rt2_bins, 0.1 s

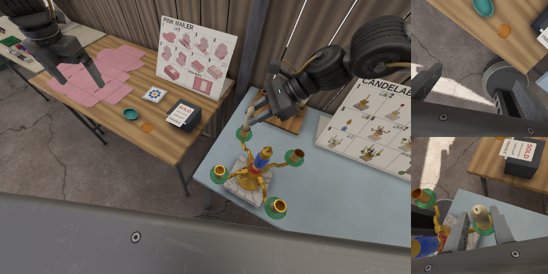R 457 -88 249, -8 64 -77, 99 13 0, 33. L 474 421 314, 0 0 -100, 0 -100 0, 110. Base. Camera 120 9 634, 54 7 -84, 12 -99 0

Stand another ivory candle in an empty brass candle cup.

0 128 128 138 128 128 128 179 128 128 128 128 128 128 0 128 128 128
